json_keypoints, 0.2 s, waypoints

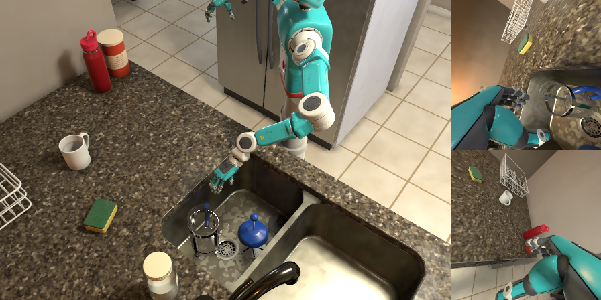R 286 -14 1276, 0 0 -100, 100 0 0, 63, tips 10 -8 81, 14 69 82, 3 70 83, -8 70 80, -19 69 68. L 324 423 987, 3 19 -98, -93 -36 -10, 45, tips 10 -3 82, 14 -58 83, 2 -58 83, -8 -58 81, -18 -57 72. Camera 365 1153 1993, -5 -65 -76, -100 9 -1
{"right": {"points": [286.4, -13.6, 1395.8, 244.5, -13.9, 1275.9, 327.9, -14.0, 1275.7], "thumb": [9.8, -7.6, 81.3], "index": [13.9, 69.4, 82.1], "middle": [2.6, 69.8, 82.7], "ring": [-8.3, 70.1, 80.3], "little": [-18.6, 68.6, 67.6]}, "left": {"points": [320.2, 399.4, 1104.7, 294.0, 411.1, 983.8, 354.1, 434.1, 990.3], "thumb": [10.2, -3.3, 82.2], "index": [14.0, -58.0, 82.6], "middle": [2.4, -57.9, 82.6], "ring": [-8.1, -58.4, 80.5], "little": [-17.7, -57.3, 72.5]}}

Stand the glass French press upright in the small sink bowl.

{"right": {"points": [287.0, -13.5, 1395.6, 245.1, -13.7, 1275.7, 328.5, -13.8, 1275.6]}, "left": {"points": [319.7, 399.7, 1108.7, 293.5, 411.3, 987.8, 353.5, 434.2, 994.2], "thumb": [10.2, -3.1, 82.2], "index": [14.0, -57.5, 82.6], "middle": [2.4, -58.0, 82.6], "ring": [-8.1, -58.5, 80.5], "little": [-18.3, -59.6, 71.4]}}
